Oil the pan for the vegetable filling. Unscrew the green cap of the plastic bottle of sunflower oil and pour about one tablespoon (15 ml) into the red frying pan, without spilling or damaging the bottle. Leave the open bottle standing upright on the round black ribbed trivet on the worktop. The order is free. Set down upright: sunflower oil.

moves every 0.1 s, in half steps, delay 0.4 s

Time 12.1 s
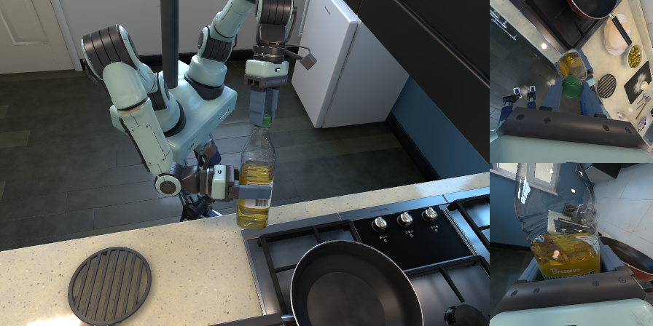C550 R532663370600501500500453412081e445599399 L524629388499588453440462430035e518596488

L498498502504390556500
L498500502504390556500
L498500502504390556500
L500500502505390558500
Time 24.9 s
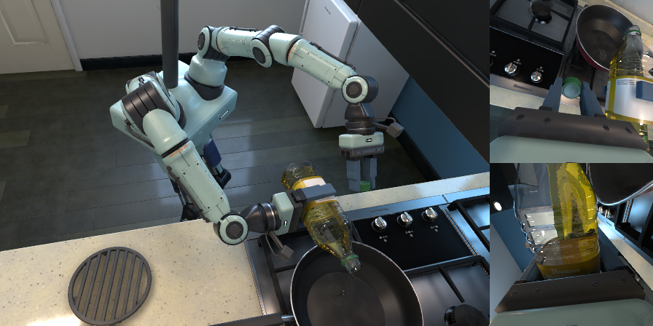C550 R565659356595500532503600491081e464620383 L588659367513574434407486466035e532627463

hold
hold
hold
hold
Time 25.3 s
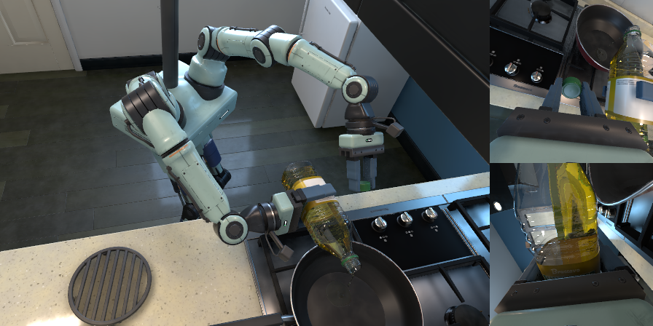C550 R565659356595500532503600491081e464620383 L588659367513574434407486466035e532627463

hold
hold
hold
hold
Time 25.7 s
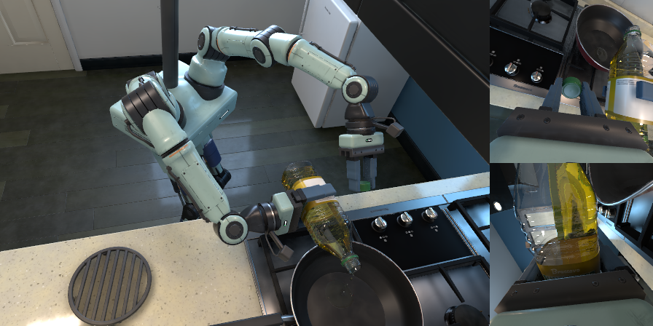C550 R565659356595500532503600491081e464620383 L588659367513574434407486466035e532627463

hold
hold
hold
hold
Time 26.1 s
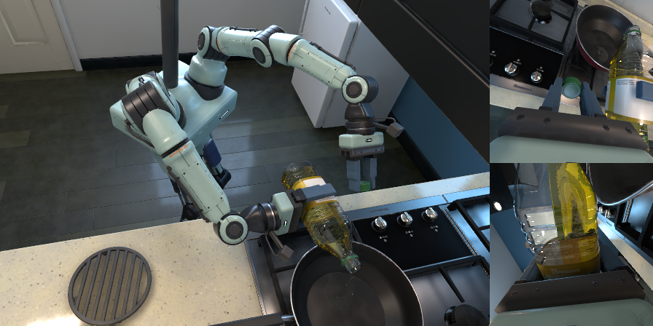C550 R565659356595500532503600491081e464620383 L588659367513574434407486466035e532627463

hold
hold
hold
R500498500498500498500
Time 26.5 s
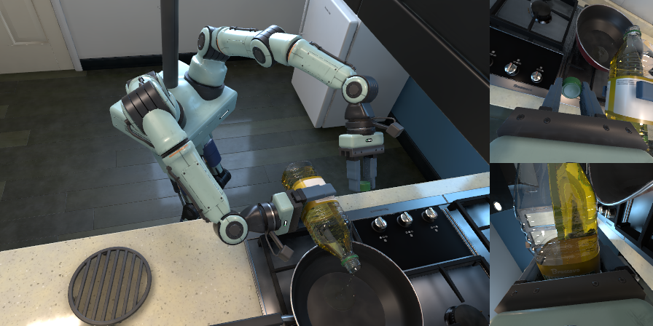C550 R565659356595500532503600491081e464620383 L588659367513574434407486466035e532627463

R500498500493500497500
R500498500489500496500
R498496502487500495500
R498496502487500495500
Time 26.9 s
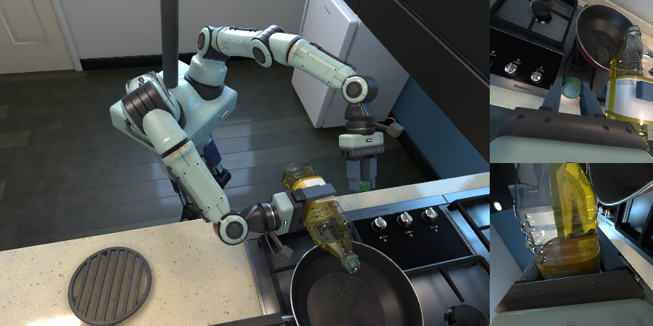C550 R565659356595500532503600491081e464620383 L588659367513574434407486466035e532627463

R498498502489500496500
R500498500
hold
hold
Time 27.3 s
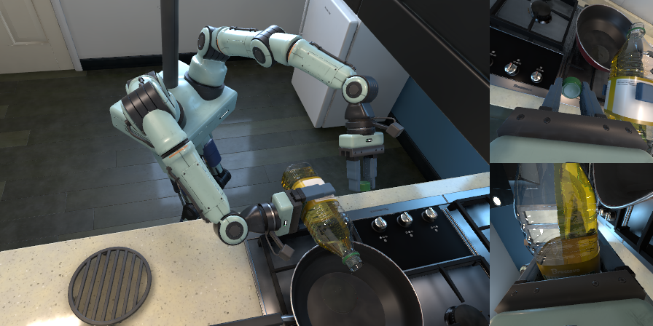C550 R565659356595500532506599484081e464620383 L588659367513574434407486466035e532627463

hold
hold
hold
hold
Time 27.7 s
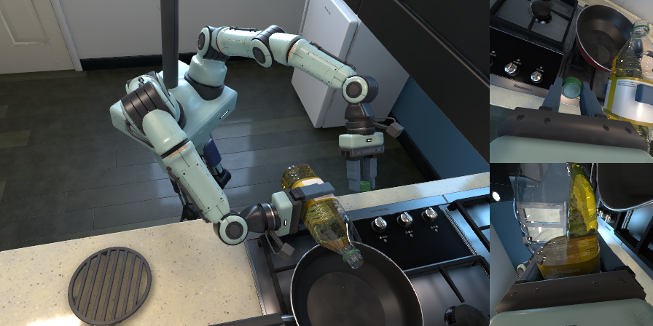C550 R565659356595500532507598480081e464620383 L588659367513574434407486466035e532627463

hold
hold
hold
hold
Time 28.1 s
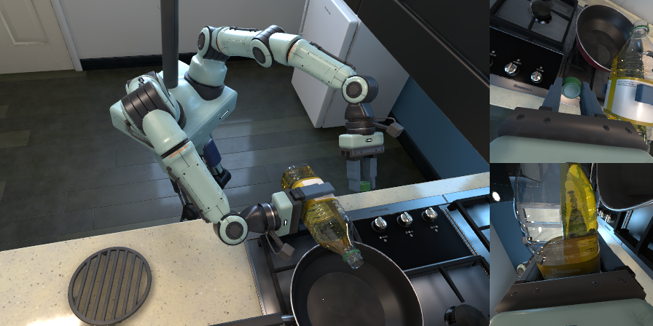C550 R565659356595500532507598480081e464620383 L588659367513574434407486466035e532627463

hold
hold
hold
hold
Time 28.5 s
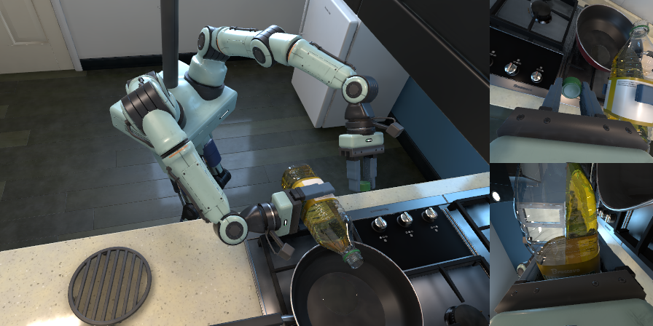C550 R565659356595500532507598480081e464620383 L588659367513574434407486466035e532627463

hold
hold
hold
hold
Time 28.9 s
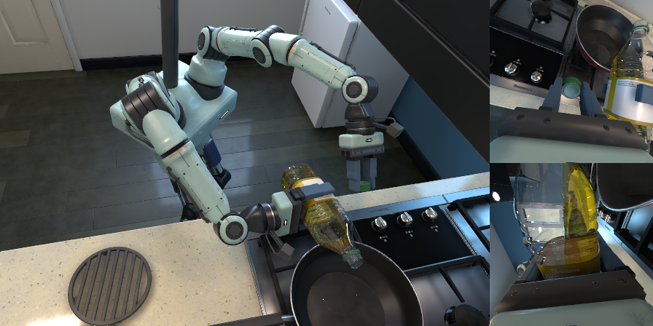C550 R565659356595500532507598480081e464620383 L588659367513574434407486466035e532627463

hold
hold
hold
R500496500498500498500
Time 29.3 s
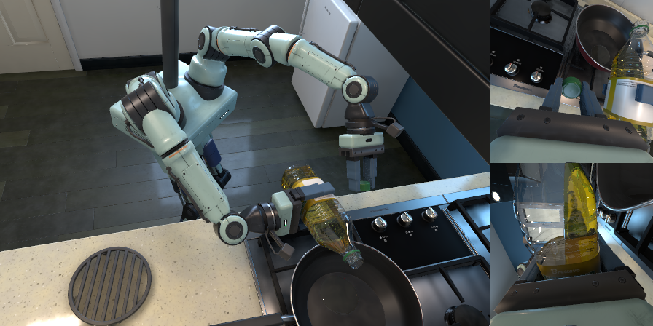C550 R565659356595500532507598480081e464620383 L588659367513574434407486466035e532627463

R500494500491500498500
R500490502483500496500
R498486502476500493500
R498482502467500489500
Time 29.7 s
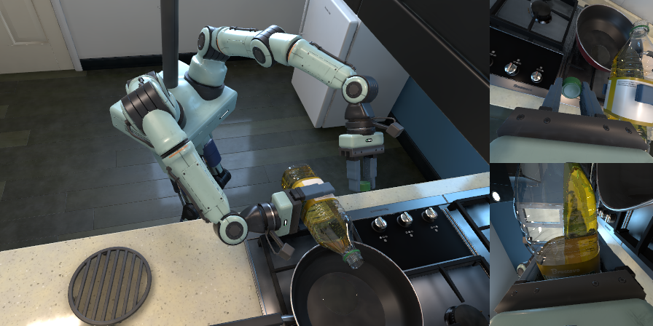C550 R565659356595500532507598480081e464620383 L588659367513574434407486466035e532627463

R496480501458500487500
R487480497452502486500
R471482490450504488500
R438488479455510491500
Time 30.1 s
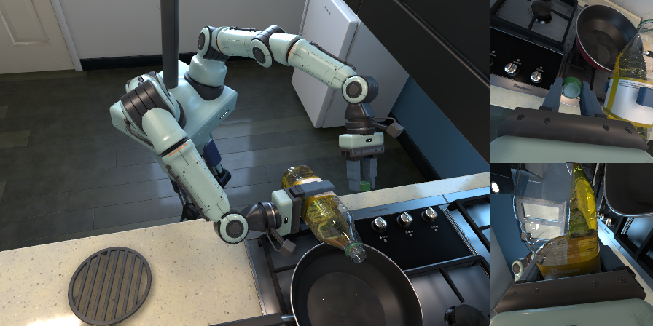C550 R565657356595500532510594469081e464619383 L588659367513574434407486466035e532627463

R405494468460514494500
R381502461465518498500
R374504460469520501500 L498500500
R374506458472520502500 L490502500502504500500
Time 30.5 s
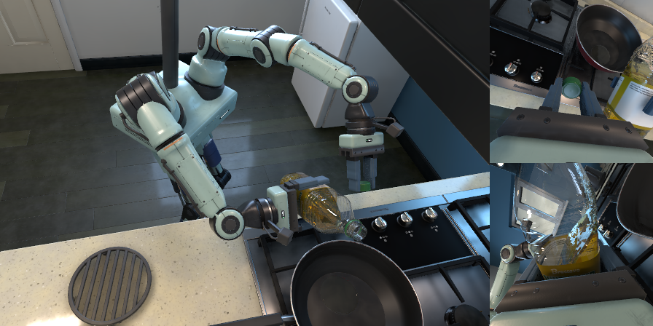C550 R562654355595501530517579442081e462617384 L588659367513574434407486466035e532627463

R374504458474520502500 L475508497506506501500
R374506458474520502500 L450516495515514501500
R372506459473520500500 L424528490520520500500
R372506459473520500500 L399538487524526499500
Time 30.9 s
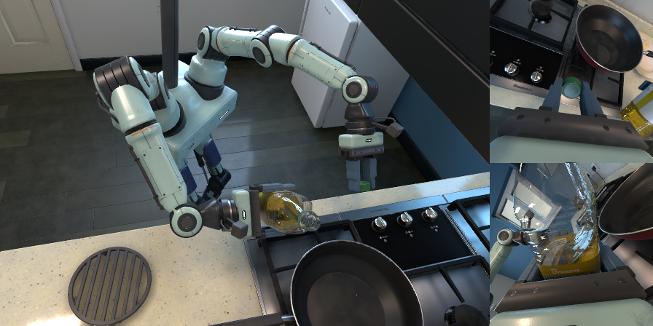C550 R541655348598505517510564424081e452609388 L588660367513574434407486466035e532627463

R372504457474520502500 L380544485528530498500
R372504457474520502500 L370546486530532496500
R372504457474520502500 L366548486529534494500
R372504459473520500500 L366548488529534492500
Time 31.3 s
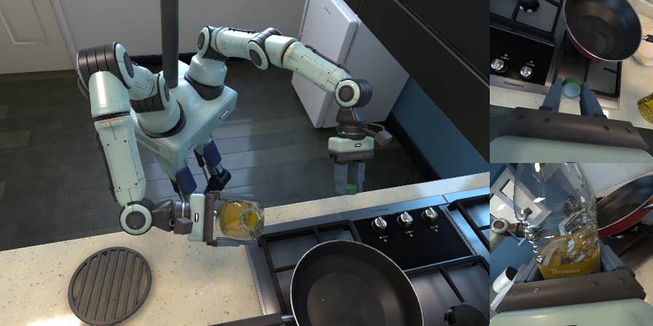C550 R518656340600508503499549413081e443605393 L578663366507579440404489474035e530628461

R372504459471520500500 L367546490527534492500
R372504459471522500500 L367544490525534491500
R374504458472522502500 L369544492522532489500
R374502460474520502500 L369546492520532487500
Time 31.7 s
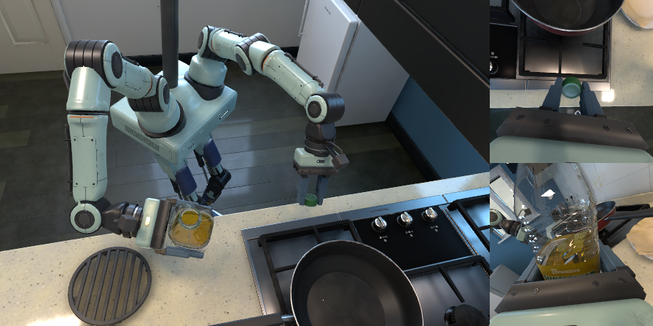C550 R495657332599508489487533406081e438603395 L554672362499589454400495492035e521629455

R379504461474520502500 L372550493517532486500
R394506466478518501500 L376552495515530486500
R416514473482514500500 L386556494514528489500
R447528483487508499500 L409554495510522492500
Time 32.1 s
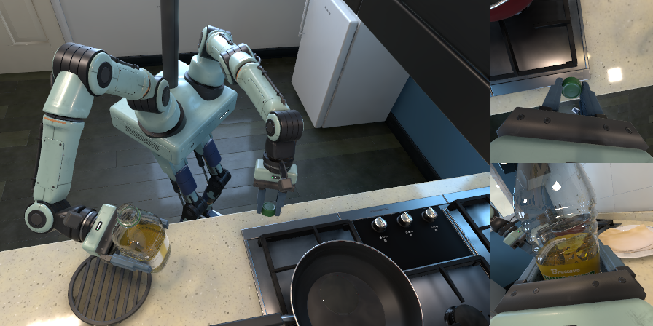C550 R471659324597505475474515405081e432606393 L530680360497595469401501513035e510634449

R474544491494504499500 L434554498507516494500
R493544497e482528483 L463546500
R500534500 L486540501
R500522502 L498530500
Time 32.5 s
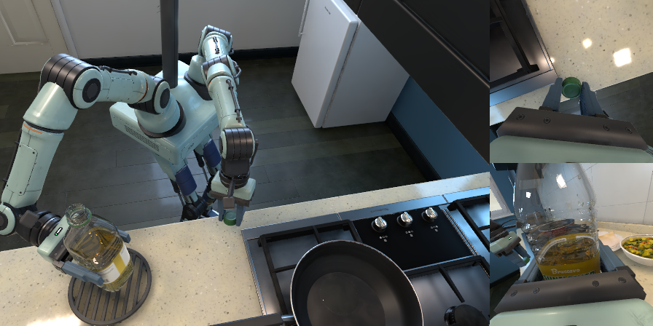C550 R453661318594501465465502407081e426611390 L508690359500598479405507532035e499640445

R502516502 L500520500
L500510500
hold
R500504500
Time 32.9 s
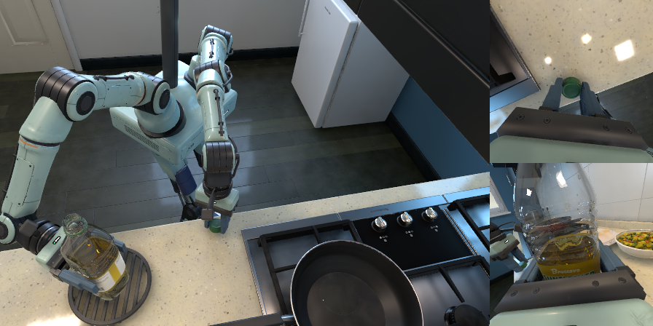C550 R451668317593500463463501407081e423617386 L502698358501598482407508537035e493644444

hold
hold
R500506500500500500513 L500502500500500500527
hold
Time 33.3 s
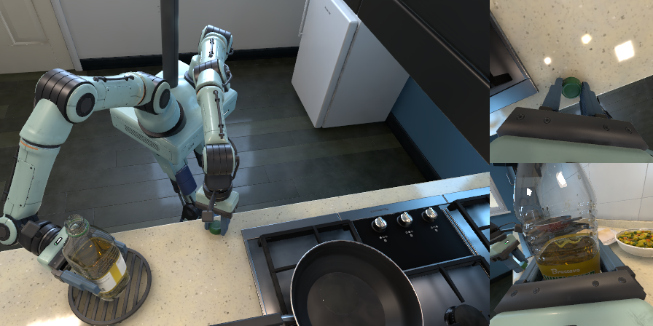C550 R451669317593500463463500407081e423618386 L502700358501598481407508537035e493644444

hold
hold
hold
hold
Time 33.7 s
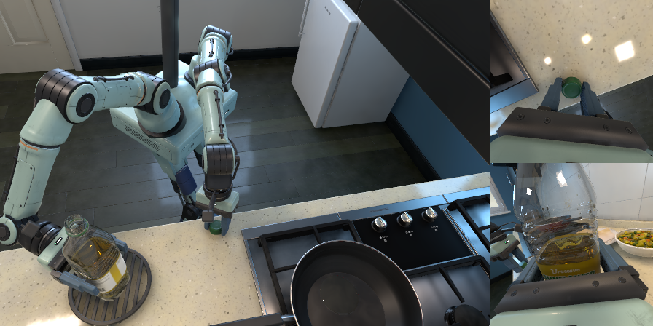C550 R451670317593500463463500407094e423618386 L502699358501598481407508537054e493644444

R496500501 L496500501
R491498504 L496494501
R479496509 L497478503
R466494514 L501456504
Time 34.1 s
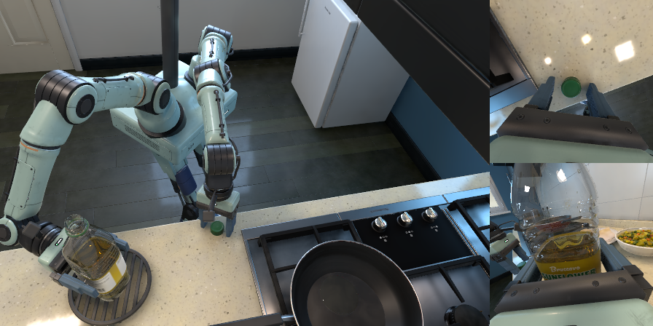C550 R451670317593500463463500407094e423618386 L502699358501598481407508537062e493643444

R449492521 L501436512
R436488526 L500424527e477432524
R425482531 L498424537
R421478532 L497434544
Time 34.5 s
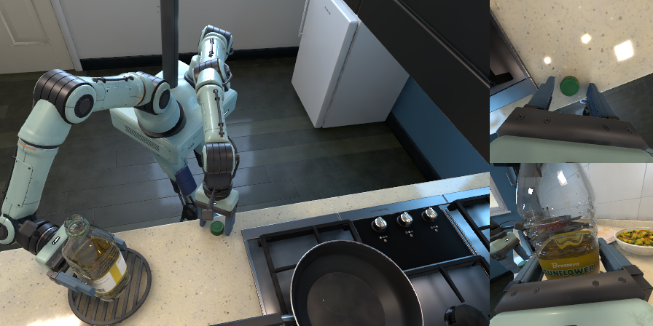C550 R449670318593500463463500407094e422618386 L501697359501598481407507537062e493643444

R427480530 L498452537
R438482526e470500515 L500470529
R453488519e471500517 L500484516
R468492511e476500513
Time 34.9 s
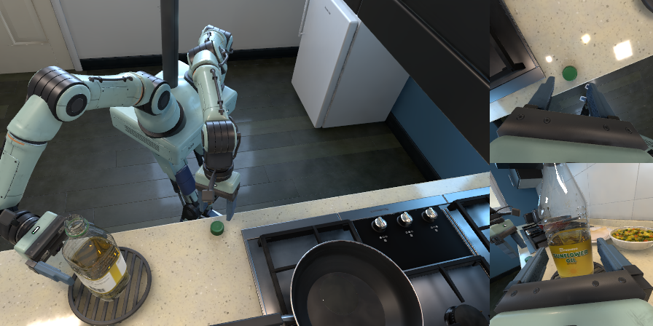C550 R437667323593500463463500407094e418618387 L501684364501598481407508537062e490632448

R481496508e486500509
R493498504
hold
hold
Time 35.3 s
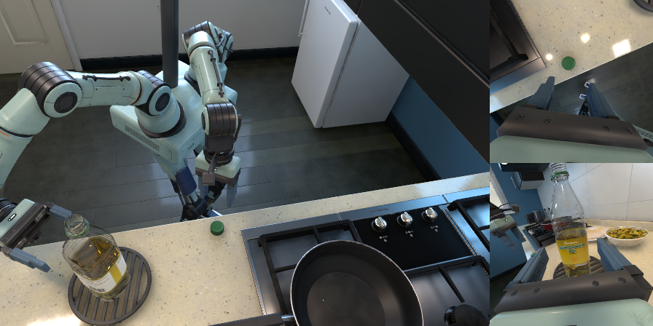C550 R426664327593500463463500407094e413618390 L501679368501598481407508537062e486622453

hold
hold
hold
hold
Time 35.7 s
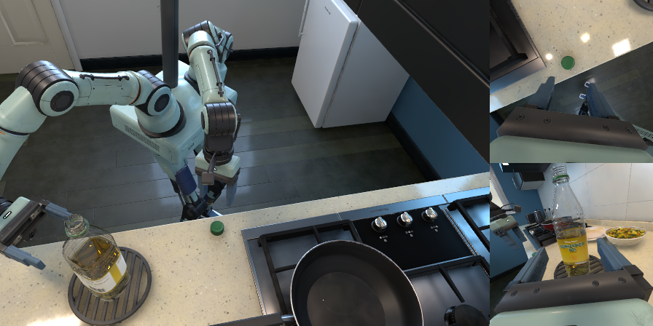C550 R424664328593500463463500407094e411618391 L501679368501598481407508537062e486622453

hold
hold
hold
hold
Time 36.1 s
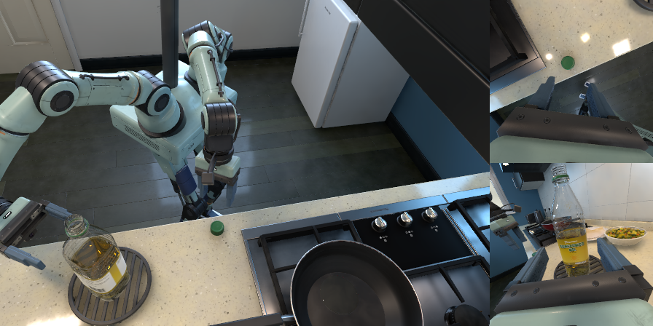C550 R424664327593500463463500407094e411618391 L501679368501598481407508537062e486622453

hold
hold
hold
hold
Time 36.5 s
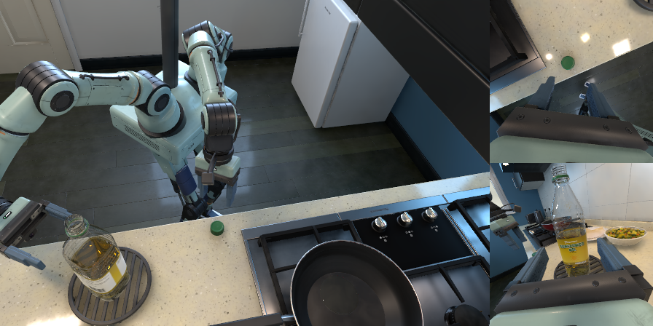C550 R424664327593500463463500407094e411618391 L501679368501598481407508537062e486622453

hold
hold
hold
hold
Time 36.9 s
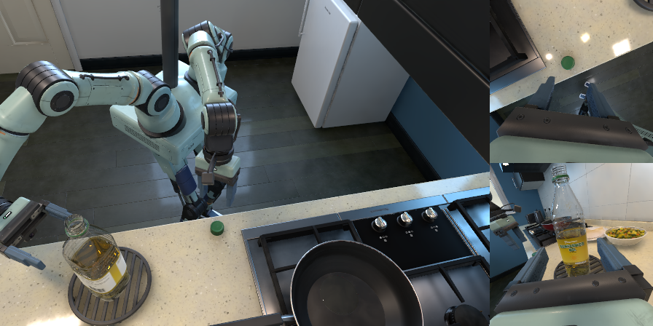C550 R424664327593500463463500407094e411618391 L501679368501598481407508537062e486622453

done
